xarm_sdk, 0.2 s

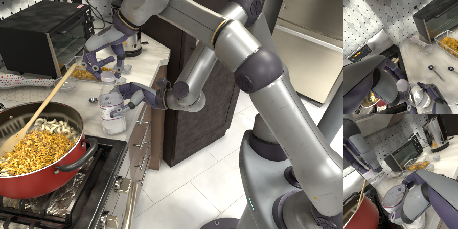R 593 -100 95, 87 35 -35, 38 -93 0, 62, tips 17 8 137, 26 87 138, 5 87 138, -15 87 134. L 595 -100 208, -1 -2 -100, -100 0 1, 33, tips 16 -23 137, 24 -73 138, 5 -74 137, -11 -28 71. Camera 432 521 579, -3 -77 -64, -100 0 6
right.set_servo_cartesian([592.6, -100.0, 94.6, 179.5, -69.5, 22.7])
right.set_gripper_position(502)
right.move_thumb(17.4, 8.2, 137.0)
right.move_index(25.7, 86.8, 138.3)
right.move_middle(5.5, 87.3, 138.0)
right.move_ring(-15.0, 86.7, 133.7)
left.set_servo_cartesian([595.4, -100.1, 208.3, 179.5, -0.9, -90.0])
left.set_gripper_position(269)
left.move_thumb(16.2, -23.4, 136.9)
left.move_index(24.4, -72.5, 138.2)
left.move_middle(5.5, -74.2, 137.2)
left.move_ring(-11.0, -27.7, 70.7)

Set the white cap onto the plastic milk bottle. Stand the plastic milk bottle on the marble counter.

right.set_servo_cartesian([592.7, -100.2, 94.6, 179.7, -69.5, 22.6])
right.set_gripper_position(380)
right.move_thumb(18.1, 20.7, 136.9)
right.move_index(25.7, 81.8, 137.3)
right.move_middle(5.5, 82.9, 137.6)
right.move_ring(-15.0, 85.4, 133.6)
left.set_servo_cartesian([594.6, -99.9, 207.2, 179.5, -0.9, -97.0])
left.set_gripper_position(148)
left.move_thumb(17.2, -46.4, 130.9)
left.move_index(24.3, -62.0, 135.1)
left.move_middle(4.5, -65.2, 134.2)
left.move_ring(-10.9, -27.7, 71.4)
